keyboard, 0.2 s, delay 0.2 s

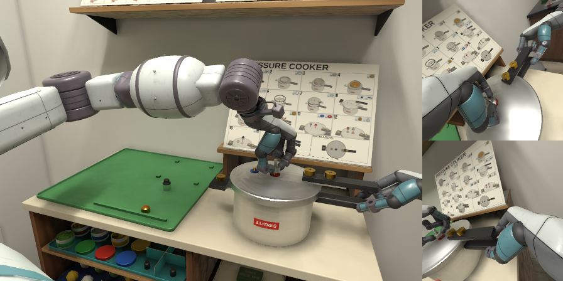R 364 346 588, -78 57 27, 33 0 94, 11, tips 23 36 153, 23 80 154, 9 55 78. L 165 302 659, 0 100 0, -76 0 -64, 9, tips 24 -37 133, 26 -77 135, 9 -56 79. Base. Camera 455, 0 32 95, 100 -1 0

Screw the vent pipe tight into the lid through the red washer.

R> x11 L> a2 x9
